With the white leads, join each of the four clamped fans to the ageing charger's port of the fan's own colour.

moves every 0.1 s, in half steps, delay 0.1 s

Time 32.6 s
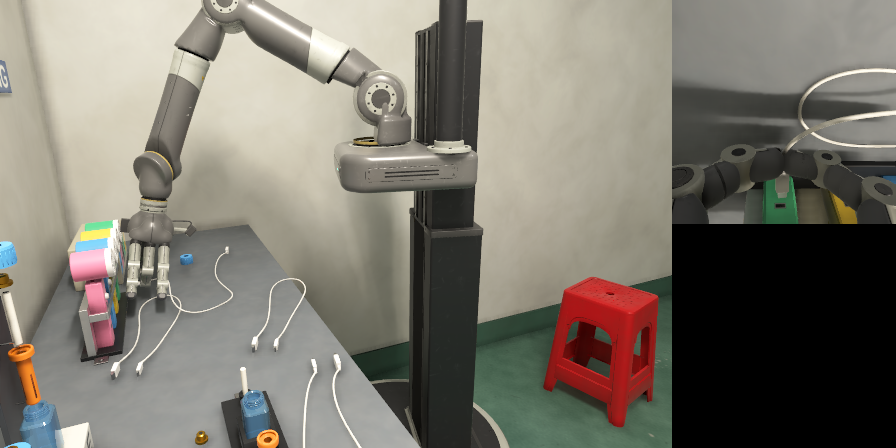C516 R383607503481597482540491409000t500488658i530625657m500508660r470626656e443454528

R483502497488496496500
R482500498491496497500
R488500496
R492502495e497504495
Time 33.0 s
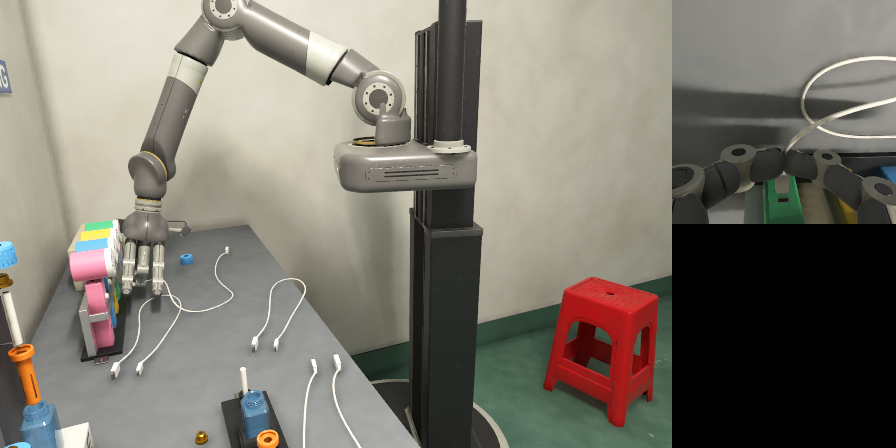C516 R380607503484596476542485411000t500488658i530625657m500508660r470626656e442457533

R493502497e497504492
R496502501e499502496
R497500499
R496498498498500501500
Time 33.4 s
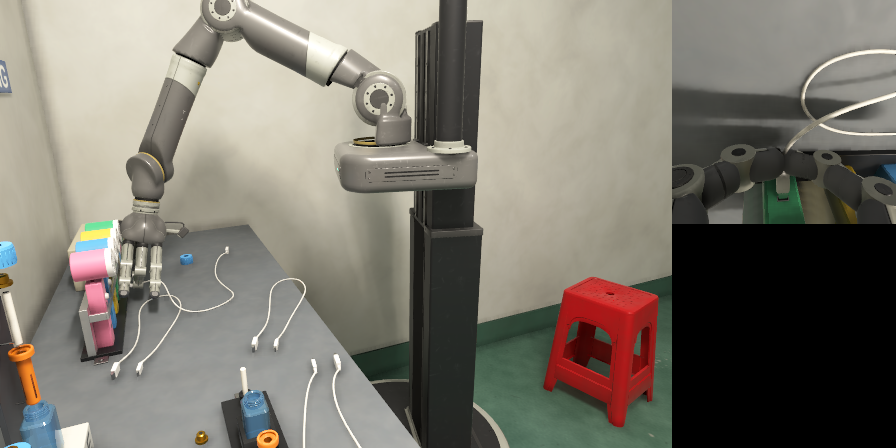C516 R379607502484596476542485411000t500488658i530625657m500508660r470626656e441457532

R496496498
R497492499
R498490497499498503500
Ri500502498
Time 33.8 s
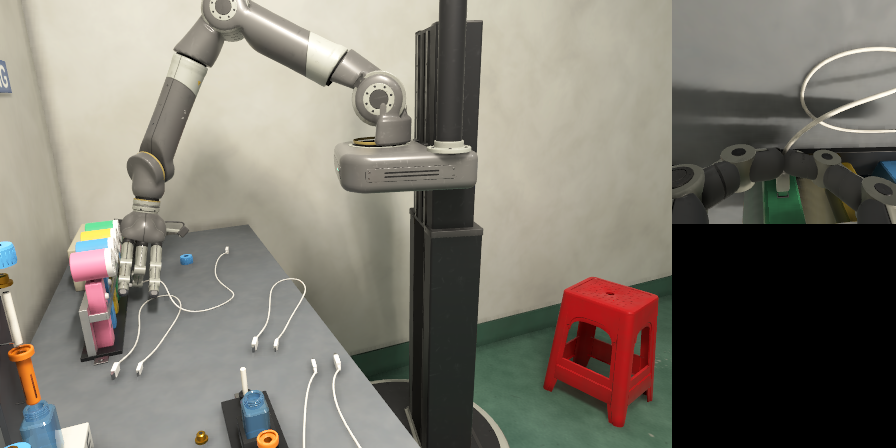C516 R379606502482595475543485411000t500488658i530625657m500508660r470626656e442457534

R496494498500500500500
R496496498
hold
hold
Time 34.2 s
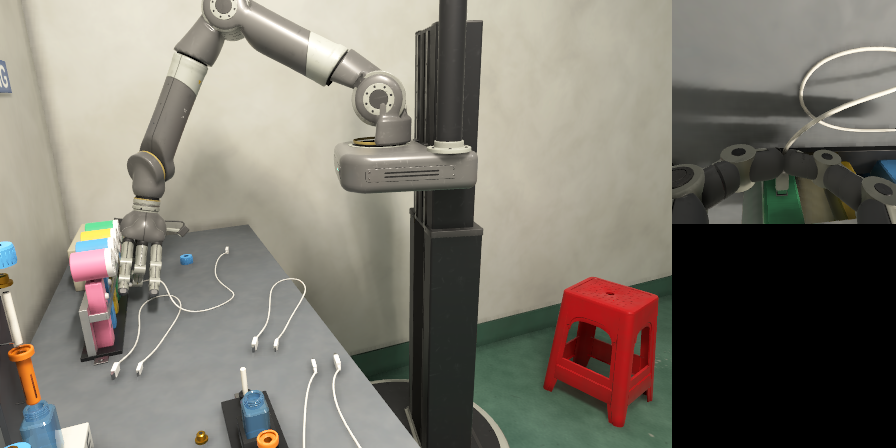C516 R379606502483595475542484411000t500488658i530625657m500508661r470626656e442457534

R495488496499500503500
R493482493499500506500
R489484490497498509500
R485490491495498510500
